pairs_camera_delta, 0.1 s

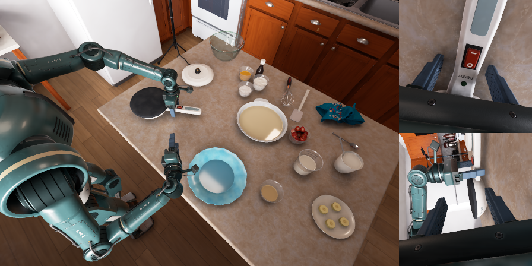R -107 34 828, -6 -79 61, 12 61 79, 60. L -127 -125 1012, 1 53 85, -17 84 -52, 68. Base. Camera 811, 0 -53 -85

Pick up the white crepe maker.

R: position x=+0 y=+0 z=+0 | L: position x=+0 y=+0 z=+0 grip=-40
